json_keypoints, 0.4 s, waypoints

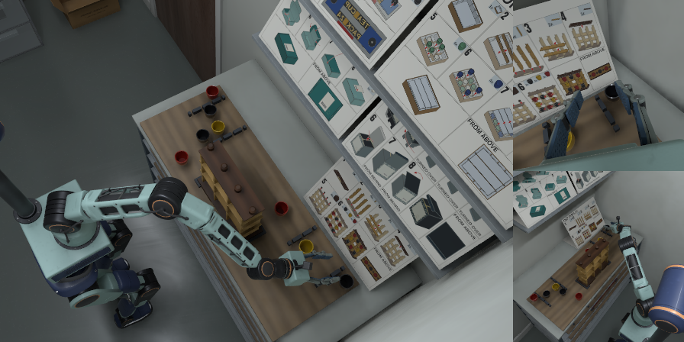R 665 -552 153, 80 -34 -50, -35 -93 7, 68. Base. Camera 151 -699 1744, 28 32 -90, 84 -54 7
{"arm": {"points": [569.9, -511.7, 213.7, 680.8, -511.2, 150.3, 649.9, -593.1, 156.2]}, "base": [0.0, 0.0, 0.000]}

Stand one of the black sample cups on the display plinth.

{"arm": {"points": [595.2, -540.6, 135.0, 713.4, -558.9, 90.1, 669.1, -634.7, 90.0]}}
